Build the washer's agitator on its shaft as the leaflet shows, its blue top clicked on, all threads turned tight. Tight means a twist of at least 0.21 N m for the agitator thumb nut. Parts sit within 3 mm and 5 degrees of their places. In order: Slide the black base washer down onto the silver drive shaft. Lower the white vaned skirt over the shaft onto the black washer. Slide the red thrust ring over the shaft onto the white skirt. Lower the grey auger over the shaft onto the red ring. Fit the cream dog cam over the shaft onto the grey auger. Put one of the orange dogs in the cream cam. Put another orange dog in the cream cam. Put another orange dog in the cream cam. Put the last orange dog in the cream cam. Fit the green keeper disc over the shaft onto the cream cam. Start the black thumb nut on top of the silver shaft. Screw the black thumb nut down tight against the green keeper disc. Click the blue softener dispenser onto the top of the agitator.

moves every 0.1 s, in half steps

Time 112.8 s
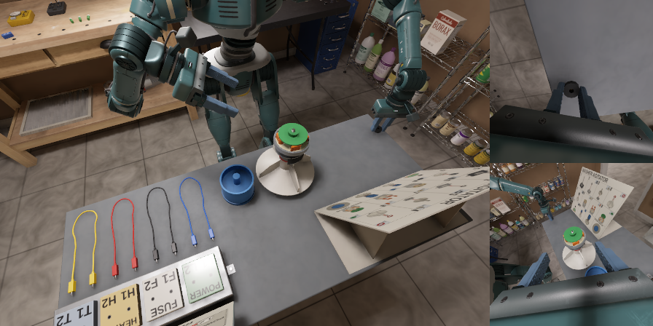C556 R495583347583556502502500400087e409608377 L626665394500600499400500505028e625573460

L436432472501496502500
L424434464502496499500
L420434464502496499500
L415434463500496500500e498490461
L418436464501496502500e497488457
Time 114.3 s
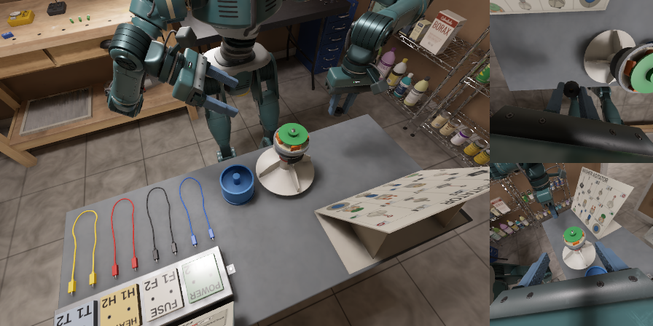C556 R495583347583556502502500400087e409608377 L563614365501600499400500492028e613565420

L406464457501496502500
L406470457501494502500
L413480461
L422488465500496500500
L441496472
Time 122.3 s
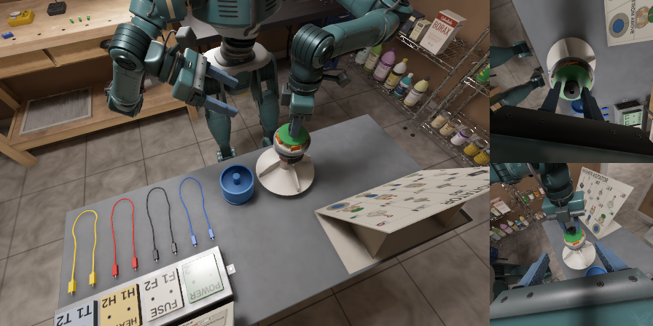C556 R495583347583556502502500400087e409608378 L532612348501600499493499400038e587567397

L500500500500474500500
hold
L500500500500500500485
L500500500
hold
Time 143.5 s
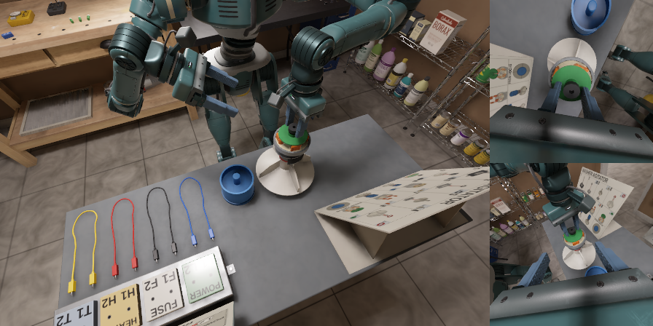C556 R495583347583556502502500400087e409608377 L532613348501600499449501586038e589561397

L501500502501390502500
L501500502501390502500
L500500500500392500500
L499500498500392500500
L499500498501392502500
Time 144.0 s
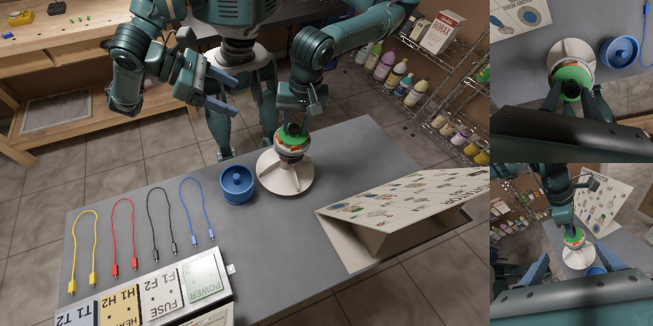C556 R495583347583556502502500400087e409608377 L532613348501600499401501515038e589563397

L500500500501390502500
L500500500502390501500
L498500501502390499500e496516501
L498500501500392500500
L500502500500392500500
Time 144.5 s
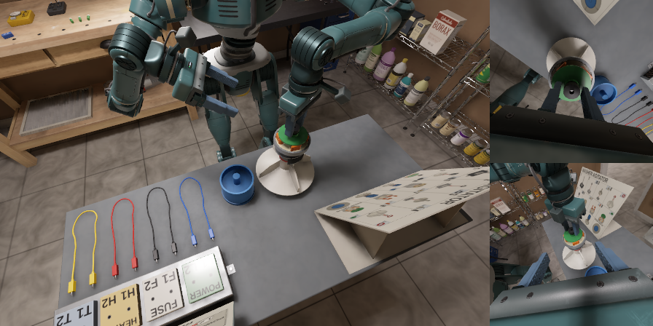C556 R495583347583556502502500400087e409608378 L532613348501600499440500420038e588566397

L500500500501390502500
L500500500501398502500
L500500500500434500500
hold
hold
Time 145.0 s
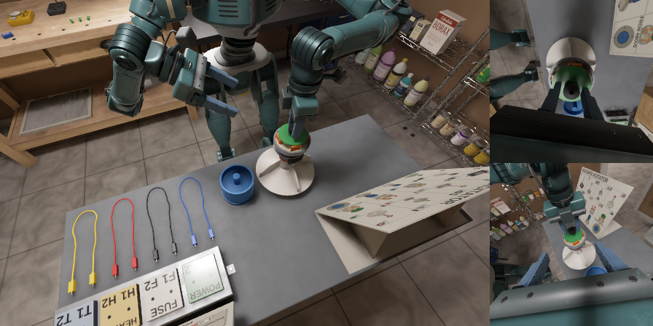C556 R495583347583556502502500400087e409608378 L532613348501600499505499400038e588567397

L500500500500500500485
hold
hold
hold
hold
hold
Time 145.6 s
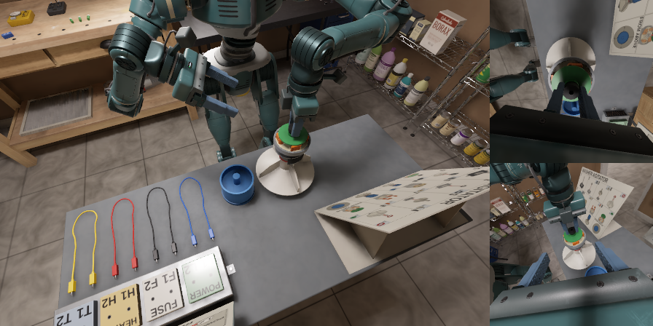C556 R495583347583556502502500400087e409608378 L532613348501600499505499400027e588567397

L501500502500544500495
L501500502500588500500
L501500502499608498500
L501500502499608498500
L501500502499608498500
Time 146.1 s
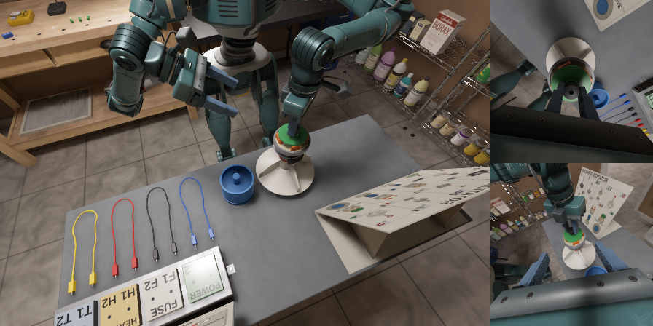C556 R495583347583556502502500400087e409608378 L532613348500600499441499419027e588565397

L501500502499610498500
L501500502499610498500
L501500502499608498500
L501500504498608499500
L501500504498608499500
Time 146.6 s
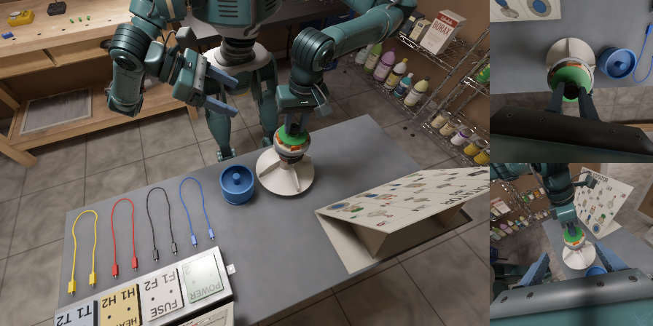C556 R495583347583556502502500400087e409608378 L532613348500600500400500493027e588563397

L501500504499610498500
L503500503499610498500
L503500503499608498500
L503500503499610496500
L502500501499610496500
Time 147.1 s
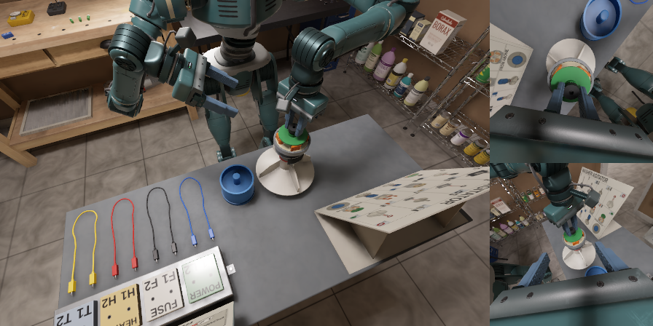C556 R495583347583556502502500400087e409608378 L531613348499600500438500578027e589562397

L502500501499610496500
L502500501498610499500
L502500501498608499500
L502500501498610499500
L502500501498606499500
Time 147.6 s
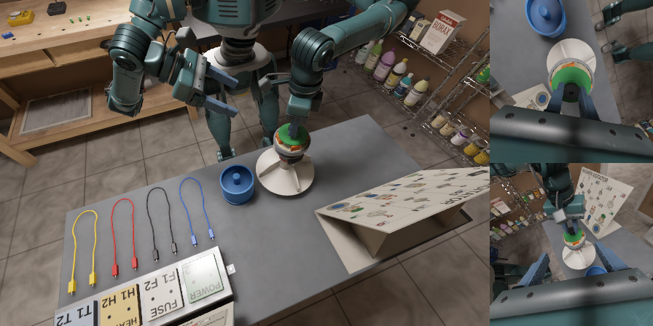C556 R495583347583556502502500400087e409608378 L531613348500600500539500592027e589560397

L502500499498580499500
L502500499498552499500
L502500499498538499500
L502500499498534499500
L502500499498534499500
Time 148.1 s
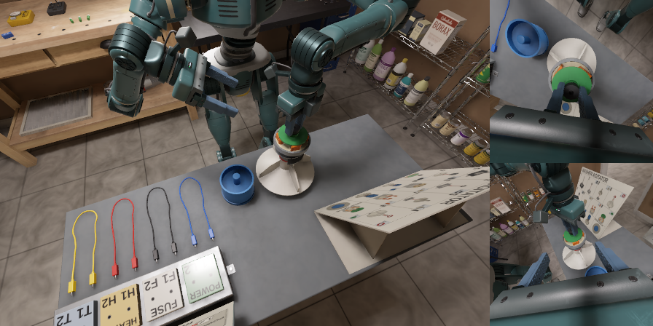C556 R495583347583556502502500400087e409608378 L532613348500600500579500561027e589560397

L502500499498534499500
L502500499498534499500
L502500499500534500500
L502500499500534500500
L502500499500534500500
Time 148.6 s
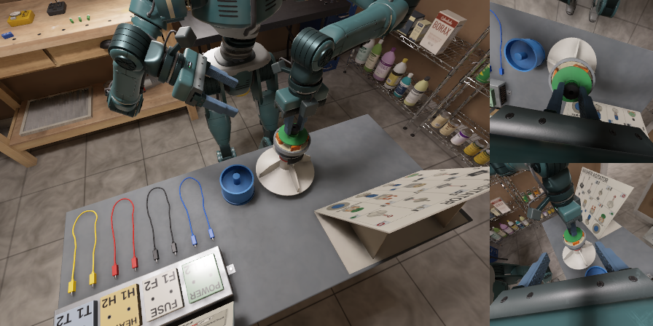C556 R495583347583556502502500400087e409608378 L532613348500600500594500534027e589559397

L502500499500534500500
L502500499499532498500
L500500500500496500500
hold
hold
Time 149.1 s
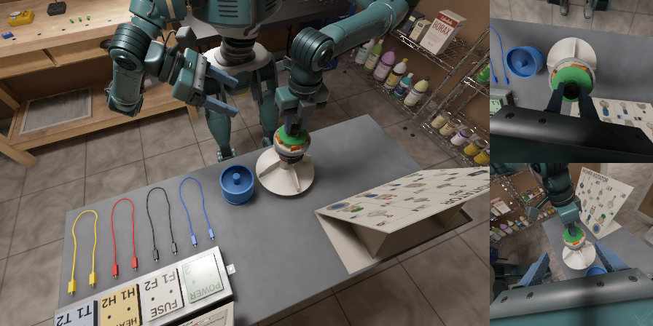C556 R495583347583556502502500400087e409608378 L532613348500600500597500523027e589559397

hold
hold
L500500500500512500500
L500500500500524500500
L500500500500522500500
hold
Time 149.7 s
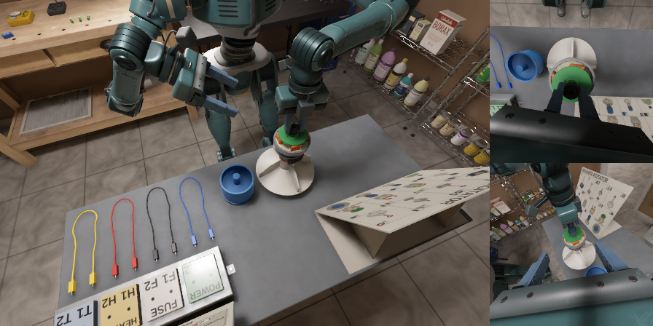C556 R495583347583556502502500400087e409608378 L532613348500600500599500514027e589559397

hold
L500500500500504500511
hold
hold
hold
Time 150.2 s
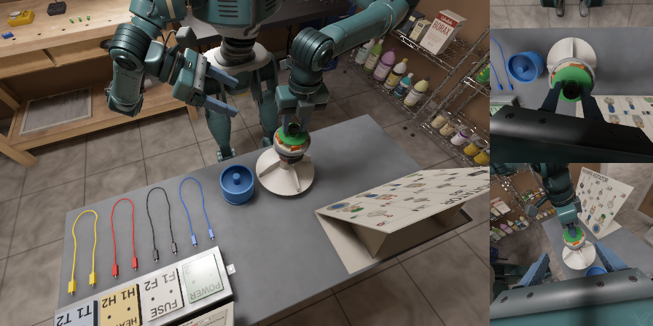C556 R495583347583556502502500400087e409608378 L532613348500600500599500511038e589559397

hold
hold
R498532492501510504494 L502472501501496502500
R493566483503522510486 L503446505502492506504
R490592478504530514500 L509444510505482511500
R489602476504532514489 L512462515508472514503
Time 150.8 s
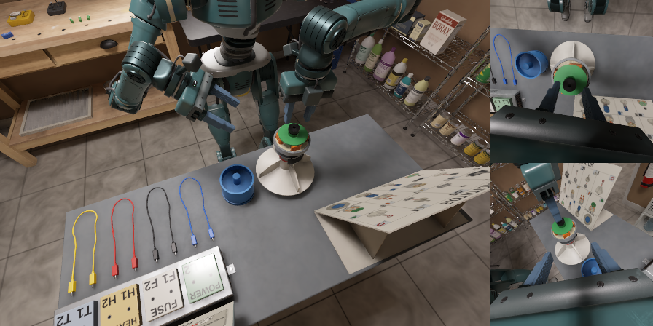C556 R494597344578561490487502401069e406611384 L533604350495600502598505521045e591556398

R491608473504534514500e490530556 L517478516509468518500
R489610474504536515491e500530554 L517486516508466521504
R489608474504534515500e505528548 L517488516508466521500
R487606475504534515494e508524545 L517488516509466518503
R487596476504532514500 L515488517509468518500
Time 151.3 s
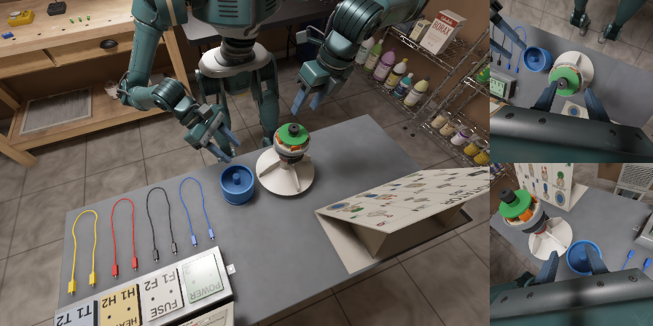C556 R491625337564571471457502410049e406618398 L537600354477597505585518550052e600558404

R488586480503528512496 L515488517510466520503
R492566486503522510500 L516486514510466520500
R495546491502516508500 L518486514509466518503
R497524495 L516486514509466518500
L516486514508466521504
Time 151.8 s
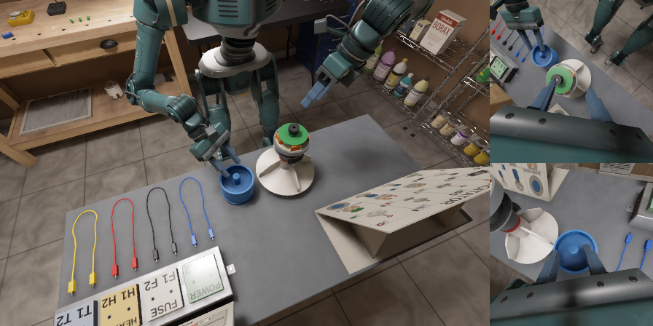C556 R490637334555575464444500417045e408622403 L541597358461592502564525573058e608562413

L516486514508468521500
R500500500 L518486514509468518503
L518486512509468518500
L518486512508466521503
L518486514508466521500
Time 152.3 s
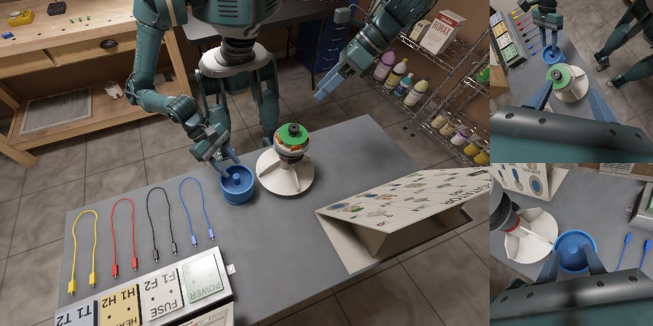C556 R489638334555575464444500417045e408621403 L546593361444583493531528591068e616565424

L518486514509466518503
L518486512509466518500
L518486512510468520504
L520486511508468521500
L520486511509466518503
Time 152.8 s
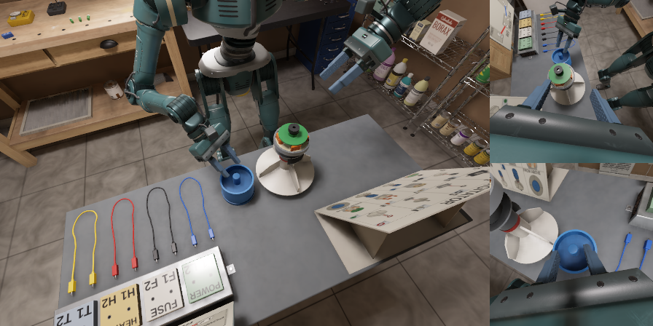C556 R489638334555575464444500417045e408621403 L550590365434573480497523597078e622566437

L520486511509466518500
L520486511510466520503
L522486511508468521500
L522486511507468519503
L522486511507466519500
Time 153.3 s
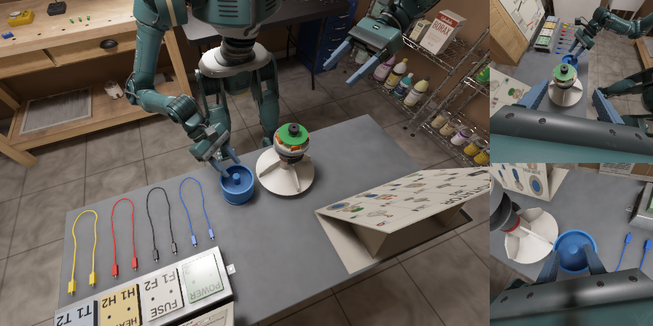C556 R489637334555575464444500417045e408621403 L556586368431563465464513592084e626566451

L522486511509466518503
L519488509509470518500
L517490508506474515500
L512492507505480511500
L510494506502486508500
